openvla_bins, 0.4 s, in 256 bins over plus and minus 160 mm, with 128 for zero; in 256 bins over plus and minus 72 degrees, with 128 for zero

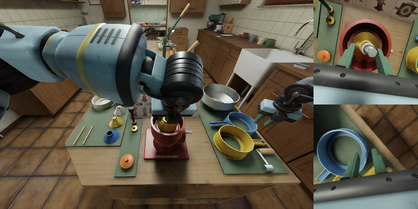R 502 85 499, 10 63 77, 86 33 -38, 28. L 41 46 373, -1 42 91, 100 0 2, 46. Base. Head 0 42. Camera 1287, 0 -74 -67

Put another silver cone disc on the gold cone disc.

128 128 128 128 128 128 66 126 79 86 128 128 128 107 128 128 128 128 128
